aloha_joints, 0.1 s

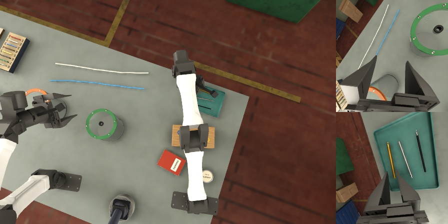R joints 15 65 31 83 111 -59, 559 -262 31, 11 -34 -93, -95 24 -20, 22. L joints -9 -20 123 48 66 102, 365 239 176, 50 -33 -80, -86 -33 -40, 75. Camera 245 -153 997, 19 3 -98, 16 -99 0
[-0.161, -0.351, 2.143, 0.845, 1.152, 1.780, 1.00, 0.269, 1.131, 0.545, 1.443, 1.935, -1.023, 0.29]

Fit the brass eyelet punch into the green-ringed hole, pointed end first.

[-0.161, -0.351, 2.143, 0.845, 1.152, 1.780, 1.00, 0.269, 1.131, 0.573, 1.422, 1.935, -1.023, 0.29]
